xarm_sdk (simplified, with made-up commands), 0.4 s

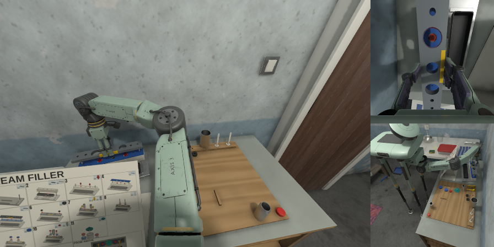R 757 294 903, 0 0 -100, -98 -18 0, 51. Base. Head -9 34. Camera 244 -13 1361, 82 -12 -55, -15 -99 0
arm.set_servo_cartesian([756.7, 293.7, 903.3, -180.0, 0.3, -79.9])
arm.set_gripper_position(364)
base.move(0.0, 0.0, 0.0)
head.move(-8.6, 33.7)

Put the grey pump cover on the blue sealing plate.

arm.set_servo_cartesian([756.5, 292.6, 899.7, -180.0, 0.3, -79.8])
arm.set_gripper_position(295)
base.move(-0.1, -0.2, 0.0)
